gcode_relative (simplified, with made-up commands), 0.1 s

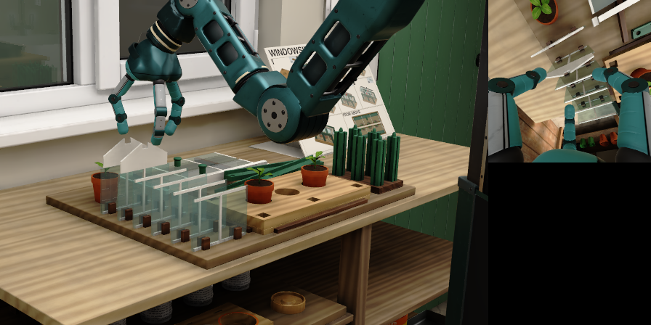R 402 -370 1082, 6 -2 -100, -93 37 -6, 79, tips 0 -48 152, 41 24 152, -41 24 152. Base. Camera 521 986 1380, -20 -95 -25, -98 20 3

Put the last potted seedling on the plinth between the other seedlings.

G91 G1 X11.7 Y-17.9 Z0.8 A0.1 B0.7 C-2.2 S79.0
